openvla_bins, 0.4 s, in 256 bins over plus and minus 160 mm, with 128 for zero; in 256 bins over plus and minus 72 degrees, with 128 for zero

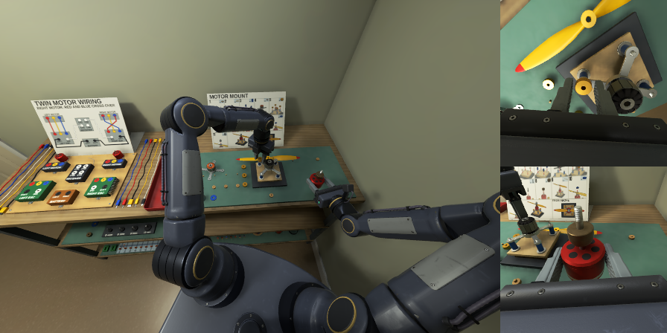R 277 57 699, -26 -57 78, 96 -21 17, 57. L 48 -39 815, 0 62 79, 82 45 -36, 31. Base. Head 20 52. Camera 717, 0 -62 -79

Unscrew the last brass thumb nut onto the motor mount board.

128 128 128 128 128 128 110 128 128 128 128 185 200 73 128 128 128 128 128
